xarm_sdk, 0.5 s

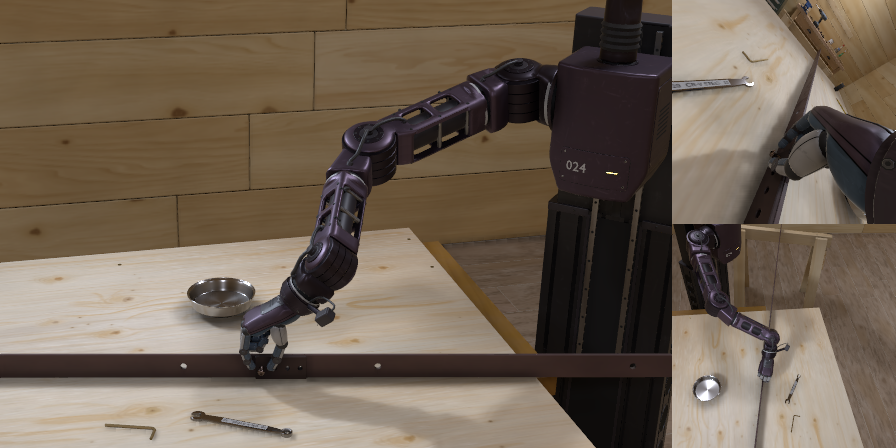R 618 -346 33, -5 -9 -99, 53 -85 5, 9, tips 13 24 104, 13 54 105, 5 37 63, -8 34 56, -18 33 50. Camera 1873 494 886, -80 -46 -38, -50 87 2
arm.set_servo_cartesian([618.2, -346.0, 32.6, 177.0, 4.9, 31.8])
arm.set_gripper_position(91)
arm.move_thumb(12.9, 24.0, 104.5)
arm.move_index(13.0, 53.7, 105.2)
arm.move_middle(5.4, 36.7, 62.5)
arm.move_ring(-8.2, 33.7, 55.7)
arm.move_little(-18.1, 32.8, 50.4)

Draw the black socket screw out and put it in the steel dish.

arm.set_servo_cartesian([617.7, -346.3, 23.4, 176.9, 4.9, 31.8])
arm.set_gripper_position(81)
arm.move_thumb(13.0, 26.9, 104.5)
arm.move_index(13.0, 51.9, 105.2)
arm.move_middle(5.3, 36.7, 62.5)
arm.move_ring(-8.2, 33.7, 55.8)
arm.move_little(-18.0, 32.8, 50.5)
